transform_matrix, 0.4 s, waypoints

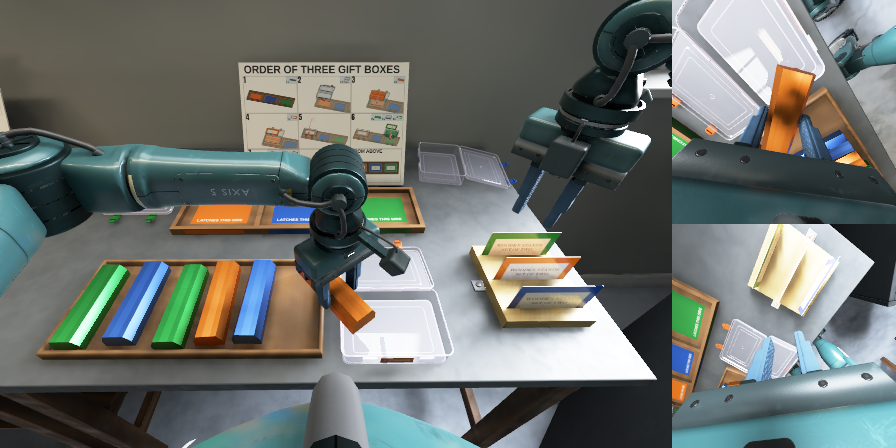R 425 -274 211, 0 0 -100, -73 -68 0, 30. L 385 -4 81, 0 -1 -100, -62 79 -1, 44. Base. Head 0 43. Camera 112 0 477, 73 0 -68, 0 -100 0
right matrix: 0.679 -0.734 -0.003 0.425 -0.734 -0.679 0.004 -0.274 -0.005 0.000 -1.000 0.211; gripper: 0.030
left matrix: -0.786 -0.618 0.005 0.385 -0.618 0.786 -0.010 -0.004 0.003 -0.011 -1.000 0.081; gripper: 0.044
base: 0.000 0.000 0.000
head: -0.001 0.750

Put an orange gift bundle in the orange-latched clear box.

right matrix: 0.306 -0.952 -0.003 0.440 -0.952 -0.306 0.000 -0.349 -0.001 0.003 -1.000 0.161
left matrix: -0.434 -0.901 0.007 0.385 -0.901 0.434 -0.016 -0.055 0.012 -0.013 -1.000 0.078; gripper: 0.039
